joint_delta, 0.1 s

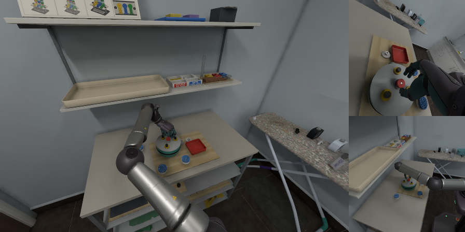R joints -31 75 -81 53 36 98 98, 634 -57 144, 0 0 -100, -52 -85 0, 37, tips 15 21 124, 24 73 125, 6 73 125, -10 40 66, -22 39 59. Torso joints 697. Base. Camera 26 124 741, 77 -29 -57, -35 -94 0

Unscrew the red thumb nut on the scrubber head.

R499502501502501497501500t500500500i500500500m500500500r500500500l500500500
